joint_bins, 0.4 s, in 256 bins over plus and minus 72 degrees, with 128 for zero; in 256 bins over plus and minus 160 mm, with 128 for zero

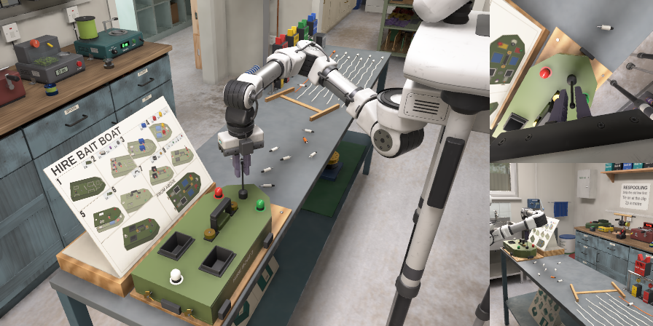R joints 30 109 -80 117 -69 91 129, 593 219 167, 0 0 -100, -65 -76 0, 15. Torso joints 632. Base. Camera 163 1028 790, 39 -74 -55, -89 -45 -2

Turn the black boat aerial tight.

126 117 134 128 121 138 44 35 128 128 128 128
